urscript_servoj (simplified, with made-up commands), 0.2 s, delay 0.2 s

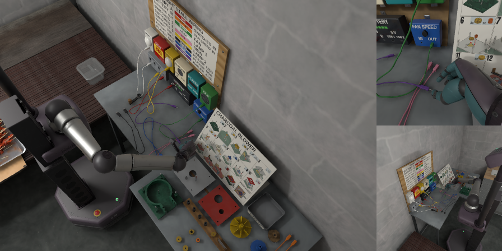R joints 83 91 62 59 -17 53 -41, 512 -368 43, 6 61 -79, 99 -10 0, 10, tips 15 29 125, 15 65 125, 7 43 74, -10 41 66, -21 39 59. Torso joints 754. Base. Camera 27 -1000 1634, 32 39 -87, 79 -61 1
servoj([1.4545, 1.5885, 1.0778, 1.0293, -0.2945, 0.9185, -0.7079])
rq_move(227)
set_thumb([0.015, 0.029, 0.125])
set_index([0.015, 0.065, 0.125])
set_middle([0.007, 0.043, 0.074])
set_ring([-0.010, 0.041, 0.066])
set_little([-0.021, 0.039, 0.059])
set_torso([0.754])
set_base([0.000, 0.000, 0.0000])

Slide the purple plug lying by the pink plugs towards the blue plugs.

servoj([1.4530, 1.6122, 1.0561, 1.1177, -0.3064, 0.8360, -0.7214])
set_thumb([0.015, 0.029, 0.124])
set_middle([0.006, 0.043, 0.074])
set_ring([-0.010, 0.040, 0.066])
set_little([-0.021, 0.039, 0.060])
set_base([0.000, 0.000, 0.0001])
